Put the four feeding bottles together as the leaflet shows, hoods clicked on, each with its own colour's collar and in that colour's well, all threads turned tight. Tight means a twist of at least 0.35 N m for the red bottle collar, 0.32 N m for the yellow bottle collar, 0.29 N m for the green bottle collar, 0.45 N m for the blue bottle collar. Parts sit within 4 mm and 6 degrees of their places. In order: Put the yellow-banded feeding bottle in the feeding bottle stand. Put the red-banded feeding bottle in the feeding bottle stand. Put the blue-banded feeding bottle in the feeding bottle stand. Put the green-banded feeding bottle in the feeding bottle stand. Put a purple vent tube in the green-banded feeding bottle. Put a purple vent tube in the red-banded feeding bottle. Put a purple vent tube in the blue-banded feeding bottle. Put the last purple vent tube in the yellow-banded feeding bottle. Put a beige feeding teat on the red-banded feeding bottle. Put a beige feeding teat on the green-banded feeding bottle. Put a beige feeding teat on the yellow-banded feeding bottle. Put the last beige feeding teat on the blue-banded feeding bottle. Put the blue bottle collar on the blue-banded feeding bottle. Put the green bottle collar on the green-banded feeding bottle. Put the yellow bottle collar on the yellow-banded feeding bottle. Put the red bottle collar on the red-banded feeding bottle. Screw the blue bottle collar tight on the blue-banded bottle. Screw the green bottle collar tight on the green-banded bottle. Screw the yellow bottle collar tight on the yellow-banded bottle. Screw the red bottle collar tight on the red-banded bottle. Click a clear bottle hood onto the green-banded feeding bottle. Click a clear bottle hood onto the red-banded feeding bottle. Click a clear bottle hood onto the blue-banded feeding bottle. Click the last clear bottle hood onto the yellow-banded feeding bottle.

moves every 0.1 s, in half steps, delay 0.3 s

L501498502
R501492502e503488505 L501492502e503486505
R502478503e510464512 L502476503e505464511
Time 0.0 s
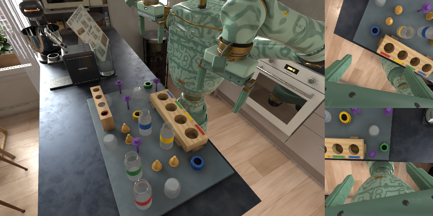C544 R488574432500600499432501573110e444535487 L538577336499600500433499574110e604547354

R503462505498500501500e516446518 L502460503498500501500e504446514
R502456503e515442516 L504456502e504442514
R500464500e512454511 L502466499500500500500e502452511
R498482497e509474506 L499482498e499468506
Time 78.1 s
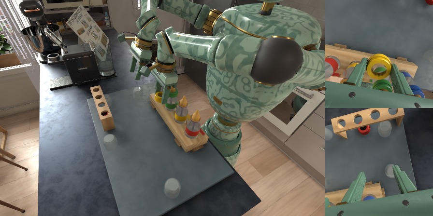C544 R469606403467593482453500588058e490546484 L502607373491600498454498589048e556540322

R438560441483498532500 L554536488
R451574452486498527500 L529560492500500500500
R465580468490500519500 L508554497
R483572484 L502532501
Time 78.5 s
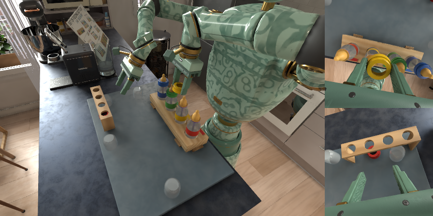C544 R454615390447580472454501589058e486554475 L519596370488599495455499589048e568529315

R496554495495500504500
R502528501 L504500502
R502510501
hold
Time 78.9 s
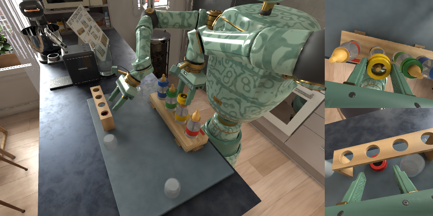C544 R446631383437570467454500589058e485566468 L522607368488599495455499589048e567534313

hold
R489502492 L502510501
R477508483 L504520500498500499500
R472512481 L504524500
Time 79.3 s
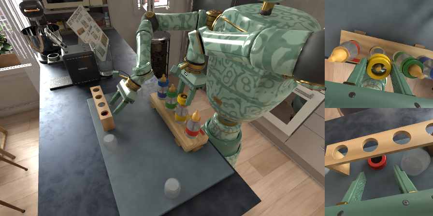C544 R446635383437569466454501589058e485569468 L522607368488599495454499589048e567534313

R472514485 L503518499
R472514485 L500510500
R473512486 L496504498501500498500
R482508491 L496504498506500489500
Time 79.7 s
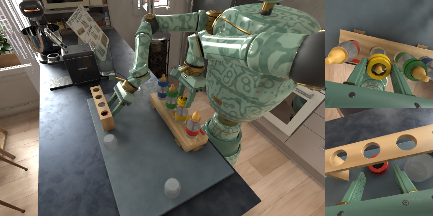C544 R442637380437570466454501589058e485571464 L522610368488599494454500589048e566535313

R491504495499500502478 L501504498510500481500
L502506501509500482500
L502508501505500491500
L502506501502500496500
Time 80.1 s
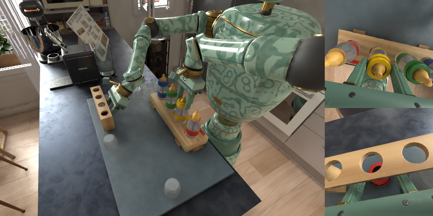C544 R437639377437570466454501589058e486574461 L522612368491600496455500589048e565537312

hold
R500500500
hold
hold
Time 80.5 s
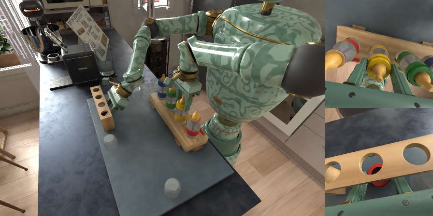C544 R436640377436569466454501589047e486574460 L522613368500600500455500589048e564540312

R518498509
R535498519
R542500524
R537500519
R523500512
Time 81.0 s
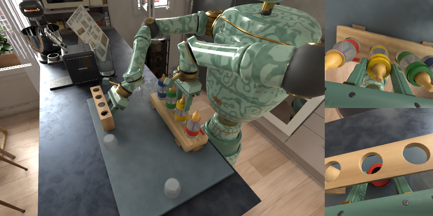C544 R438640377436569466454501589047e486574461 L522613368500600500454500589048e564540312

hold
hold
hold
R500500500500500500511 L502500501500500500513
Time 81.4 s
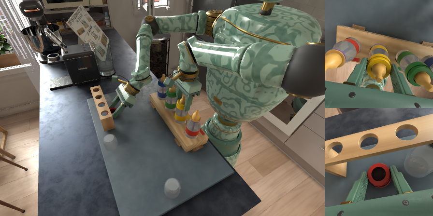C544 R445640381436569466454501589047e485573465 L522613368500600500454500589048e564540312

hold
hold
R502498501
R502486501501500498500 L502484501
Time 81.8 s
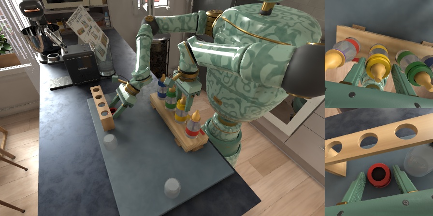C544 R445640381436569466454501589058e485573466 L522613368500600500454500589061e564540312

R502466501503502495500 L502458501
R504454502506504488500 L503428495
R505460503511508479500 L508408484
R507472504512510472506 L518412462
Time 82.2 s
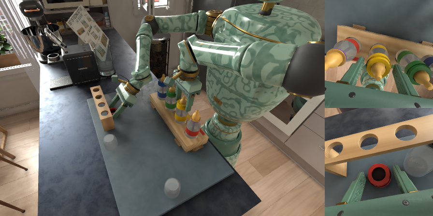C544 R445638381437570466454501589058e485572466 L522611368500600500454500589061e564539312

R510484503512510472500 L532440431
R510492503513510471500 L544468408
R511496501513510471500 L550492400e581520432
R508502502512510472500 L550502395
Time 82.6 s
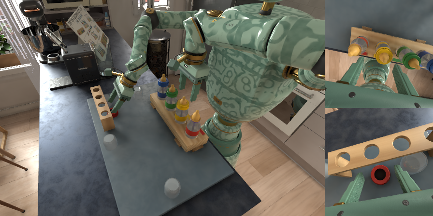C544 R446631382447581475459502591064e485565464 L525594363499600500455499589061e571530310

R508512502510510476500 L549506397
R507514504507506483500 L550506395
R505506503502502492500 L552508396
L551508398
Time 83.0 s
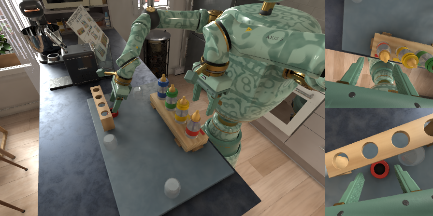C544 R448631383463592486466501594064e486562458 L534592342499600501455499589061e588533297

L549508402
L541506413
R500500500 L533506432498498499500
L521504455
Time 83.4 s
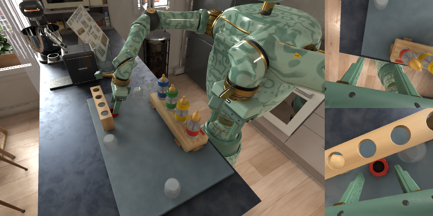C544 R449633383469594488467501595064e486563456 L544594321499600501455499589061e607540288

L510502481
hold
hold
R502516501503502499500 L500500500500500500500
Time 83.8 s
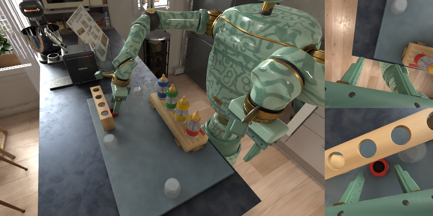C544 R449633383468594488467501595064e486563456 L550595308499600501454499589061e618546285

R500532500
R496534500
R488522498
R486516497
